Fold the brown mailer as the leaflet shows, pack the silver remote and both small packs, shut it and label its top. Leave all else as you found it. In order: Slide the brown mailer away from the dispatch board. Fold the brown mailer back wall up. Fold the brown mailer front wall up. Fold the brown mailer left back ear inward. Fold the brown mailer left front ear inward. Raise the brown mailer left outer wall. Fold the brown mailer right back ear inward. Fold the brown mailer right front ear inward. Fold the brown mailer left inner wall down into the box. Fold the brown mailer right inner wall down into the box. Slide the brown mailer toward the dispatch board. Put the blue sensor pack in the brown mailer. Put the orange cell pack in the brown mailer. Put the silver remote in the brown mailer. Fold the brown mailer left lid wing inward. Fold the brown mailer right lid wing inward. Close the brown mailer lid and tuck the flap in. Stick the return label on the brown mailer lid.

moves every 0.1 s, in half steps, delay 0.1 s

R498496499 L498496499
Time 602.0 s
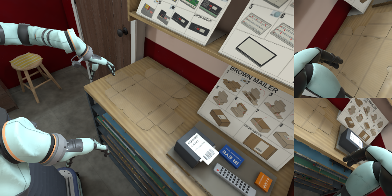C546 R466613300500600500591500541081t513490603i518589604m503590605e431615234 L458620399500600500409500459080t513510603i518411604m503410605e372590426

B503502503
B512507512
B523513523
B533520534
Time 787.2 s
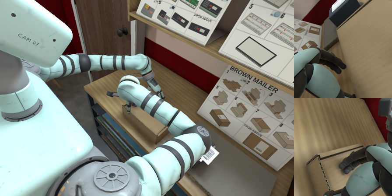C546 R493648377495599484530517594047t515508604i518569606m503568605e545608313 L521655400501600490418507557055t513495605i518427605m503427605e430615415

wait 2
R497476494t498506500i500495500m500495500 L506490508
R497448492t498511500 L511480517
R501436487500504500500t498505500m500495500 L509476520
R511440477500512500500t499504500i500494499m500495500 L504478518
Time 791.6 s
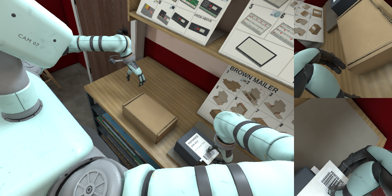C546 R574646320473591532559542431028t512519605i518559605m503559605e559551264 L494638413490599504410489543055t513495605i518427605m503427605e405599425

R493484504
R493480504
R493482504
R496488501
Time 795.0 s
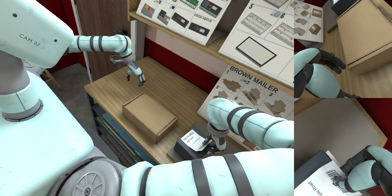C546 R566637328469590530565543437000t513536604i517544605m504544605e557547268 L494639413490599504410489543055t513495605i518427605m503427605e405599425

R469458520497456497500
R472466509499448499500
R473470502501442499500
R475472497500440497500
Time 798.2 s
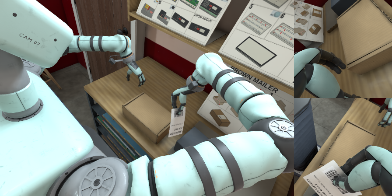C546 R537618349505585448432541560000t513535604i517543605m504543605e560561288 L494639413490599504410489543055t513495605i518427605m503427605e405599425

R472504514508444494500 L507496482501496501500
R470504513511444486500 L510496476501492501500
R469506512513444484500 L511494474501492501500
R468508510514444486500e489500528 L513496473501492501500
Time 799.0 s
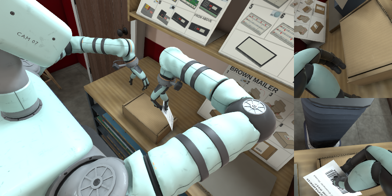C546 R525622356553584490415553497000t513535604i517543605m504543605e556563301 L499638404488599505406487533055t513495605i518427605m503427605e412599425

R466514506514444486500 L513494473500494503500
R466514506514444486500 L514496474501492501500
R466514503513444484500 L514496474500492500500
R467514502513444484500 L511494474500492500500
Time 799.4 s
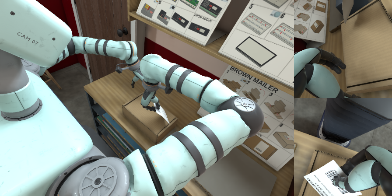C546 R518626359560577524430564469000t513535604i517543605m504543605e554567305 L502638399486599504405486527055t513495605i518427605m503427605e416598424

R470516504514444486500 L511494474501492501500
R475524506513452487500 L518498470501494501500
R480536506508466491500 L532500462501496501500
R490546507504482496500 L541502453
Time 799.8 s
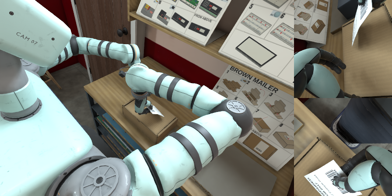C546 R512632362553568550451573453000t513535604i517543605m504543605e553574308 L506638392485599504404484523055t513495605i518427605m503427605e423598423

R499556507503494497500 L548504449
R500546506501498499500 L538502459
L515500479
R497500497
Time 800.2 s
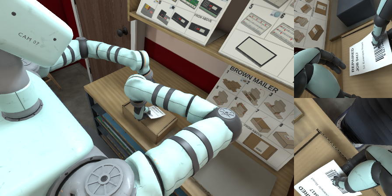C546 R512641363552567553453574452000t513535604i517543605m504543605e553582309 L514639385484599504404484522055t513495605i518427605m503427605e433598420

L497496497
hold
R500502500 L503502489
R504510501 L511510472
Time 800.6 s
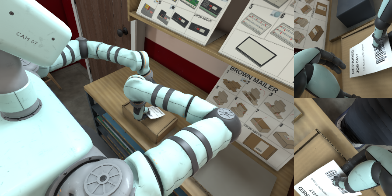C546 R511641363552567553453574452000t513535604i517543605m504543605e553582309 L514639384485599504404484522055t513495605i518427605m503427605e433598420

R504514501 L513518465
R503514500 L508524472
R500510500 L503526486
R500506500 L499524493
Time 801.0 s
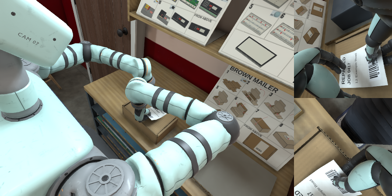C546 R513645364552567553453574452000t513535604i517543605m504543605e553584309 L517644378484599504404484522055t513495605i518427605m503427605e437601418

L497520497
R499500499 L499514499
Re501512499 L499510499
hold
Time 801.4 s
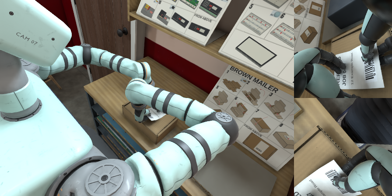C546 R513646364552567553453574452000t513535604i517543605m504543605e553586309 L517647378485599504404485522055t513495605i518427605m503427605e436604417

Li500498501
Lm500498501
hold
R499496499t500506498i500496498m500497498 Lm500497501
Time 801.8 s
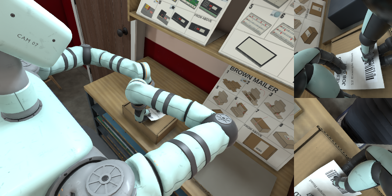C546 R513646364552567553453574452000t513535604i517543605m504543605e553587309 L517647378486599504404486522054t513495605i517428605m503428605e436605417

R499494499t499500500i500499500m500499500 Li501497500
Rt500499500i500501500m500501500 Lm500497501
R499494499t500498500i500502500m500502500 Li501496500
R500494500t500498500i500503500m500502500 L497508500
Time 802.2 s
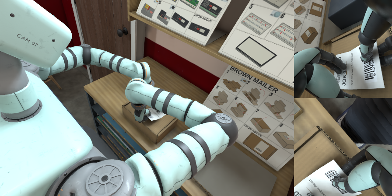C546 R512645364552567553453574452000t513533605i517544606m504544605e553586309 L517647378486599504404486522054t513495605i518428606m504428605e436605417

Rt500497500i500503500m500503500 Lm500496501
Rt500492500i500511500m500508500 Li500495500
Ri500512499m500508500
Rt500494500i500511499
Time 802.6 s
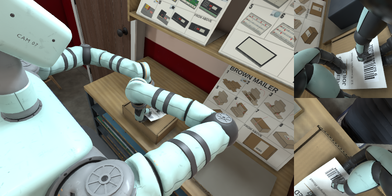C546 R513645365552567553453575453012t513527605i517552605m504552605e553586309 L517647378486599504404486523055t513495605i518428606m504427605e436605417

Ri500508499m499504500
Li500495500m499495502
Rt500499500i500498500 Li500494499m499495501
R494496492i500496501
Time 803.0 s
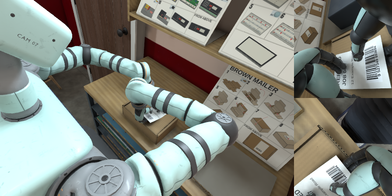C546 R513645364553567553453575453020t513525604i517559604m503555606e553586309 L517647378486599504404486523055t513495605i518427606m504427605e436605417

R490496487
R484496485m500500499
R484498485m500499500 Li500498500
R487498485i500499500
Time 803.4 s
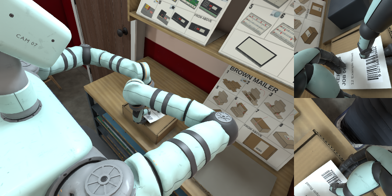C546 R510645362552567553453575453019t513524604i517555605m503555605e553586309 L517647378486599504404486523057t513495605i518424605m503427605e436605417

R489498486
R487498487 Li500500501m500495502
R486498486
R486498483 Li500501501
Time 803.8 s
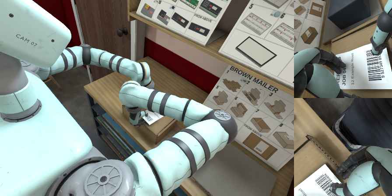C546 R507645359552567553453575453018t513524604i517555605m503555605e552585310 L517647378486599504404486523057t513495605i518424605m503427605e436605417

R487496485 Li500501500
R490496490 Lm500494501
R496498496 Li500502499
hold
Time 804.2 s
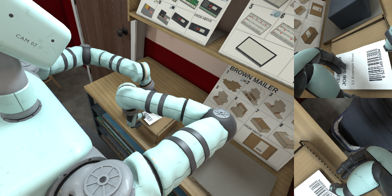C546 R505644356552567553453575453018t513524604i517555605m503555605e552584311 L517647378486599504404486522056t513495605i518424606m503427605e436605417

hold
Lm500493501
hold
hold
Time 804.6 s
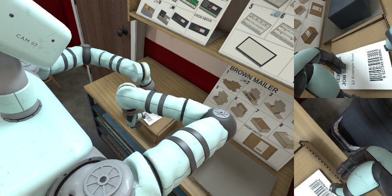C546 R505644356552567553453574452018t513524604i517555605m503555605e552584311 L517647378486599504404486522056t513495605i518426605m503427605e436605417

hold
R501498499 Lm500493501
hold
hold
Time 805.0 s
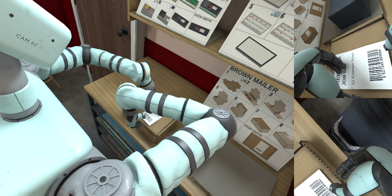C546 R505645356552567553453574452018t513524604i517555605m503555605e552584311 L517647378486599504404486522056t513495605i518426605m504427605e436605417

R510490479
R522482457500504503500 Li500500501m500492502
R542474443500514508500
R559468435499526516500 Lm499493502
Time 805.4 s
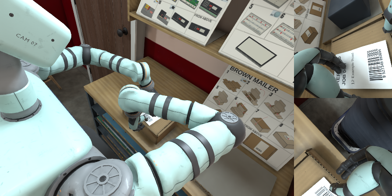C546 R508642350553568552451574454018t513524604i517555605m503555605e555582306 L517647378486599504404486522056t513495605i518426605m504426605e436605417

R567466432500532520500e543482377
R569466433500532520500e535482365
R567466432499532518500e519476367
R562468437499530518500
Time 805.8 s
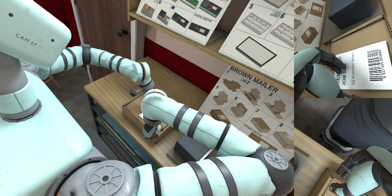C546 R523635335552575540431565468018t513524604i517555605m503555605e564577281 L517647378486599504404486522055t513495605i518427606m503427605e436605417

R538480462500518511500 Lm500491501
R514492489
Li500499499
hold
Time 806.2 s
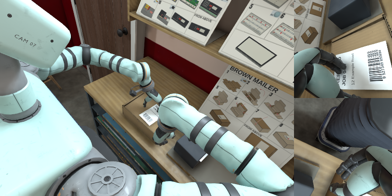C546 R530632328551579534424560476018t513524604i517555605m503555605e565574263 L517647378486599504404486522055t513495605i517427606m503427605e436605417

Li500499499
hold
hold
L497506500i500500501m500491501
L493504496
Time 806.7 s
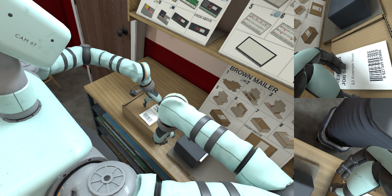C546 R530632328551579534424560475018t513524604i517555605m503555605e565574263 L517647378486599504404486522056t513495605i518426605m503427605e436605417

L486504486m500491501
L477506478
L473506476
L472504475499500504500m502497501
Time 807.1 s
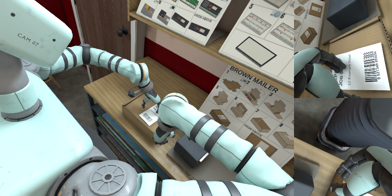C546 R530632328551579534424560475018t513524604i517555605m503555605e565574263 L515647376486599504404486522059t513495605i517426606m502421605e435605417

L473504473m502501502
L473504473m503504502
L470506473m503506501
L470506473m503508501
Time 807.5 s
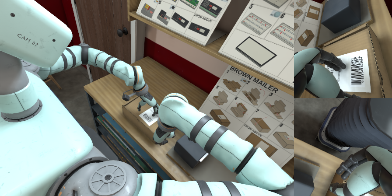C546 R530632328551579534424560475018t513524604i517555605m503555605e565574263 L510647371486599504403486522061t513495605i517426606m502417606e434605418

L472504475m502508500
L472504478m501508500
L473504479m501506500
L480502483m500504500
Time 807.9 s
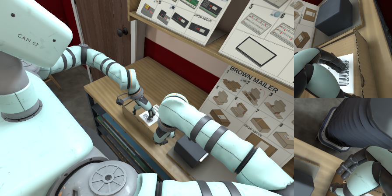C546 R530632328551579534424560475018t513524604i517555605m503555605e565574263 L504648365486599504404485522057t513495605i517426606m504425606e433605418

L489502492
hold
hold
L494482500m499500500
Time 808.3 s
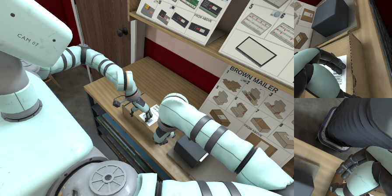C546 R530632328551579534424560475018t513524604i517555605m503555605e565574263 L502648363485599504404485522055t513495605i517426606m504429606e433605418

L490462504m499499500
L472454523m499498500
L448456541
L431460556
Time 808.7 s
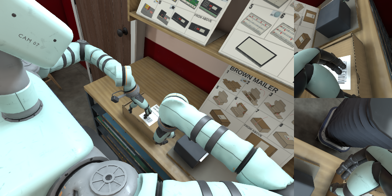C546 R530632328551579534424560475018t513524604i517555605m503555605e565574263 L499642365485599504404484522055t513495605i517426606m504428606e430600421

L423464564
L421466566
L421468566e384466509
L421468566
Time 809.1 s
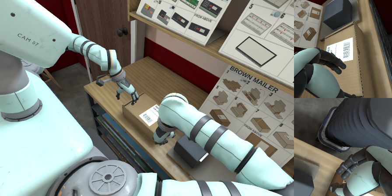C546 R530632328551579534424560475018t513524604i517555605m503555605e565574263 L484634379485599504404485522056t513495605i517426606m503427606e409591426

L427470560
L454480536
L483492511
hold
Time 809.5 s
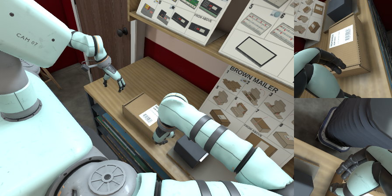C546 R530632328551579534424560475018t513524604i517555605m503555605e565574263 L469629390485599504404485522056t513495605i517426606m503427606e387583425

hold
hold
hold
hold
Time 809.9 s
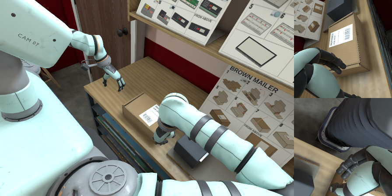C546 R530632328551579534424560475018t513524604i517555605m503555605e565574263 L469629391484599504404484522056t513495605i517426606m503427606e387583425

hold
hold
hold
hold
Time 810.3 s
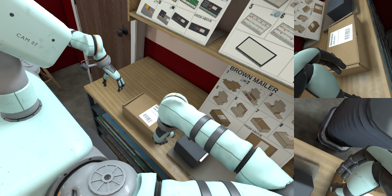C546 R530632328551579534424560475018t513524604i517555605m503555605e565574263 L469628390485599504404484522056t513495605i517426606m503427606e387583425

hold
hold
hold
hold
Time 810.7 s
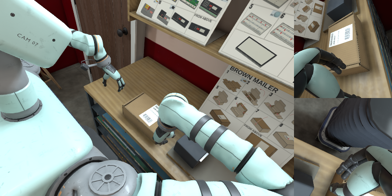C546 R530632328551579534424560475018t513524604i517555605m503555605e565574263 L469629390484599504404484522056t513495605i517426606m503427606e387583425

hold
hold
hold
hold
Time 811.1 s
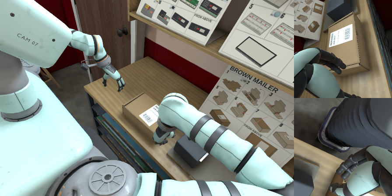C546 R530632328551579534424560475018t513524604i517555605m503555605e565574263 L469629390484599504404484522056t513495605i517426606m503427606e387583425

done
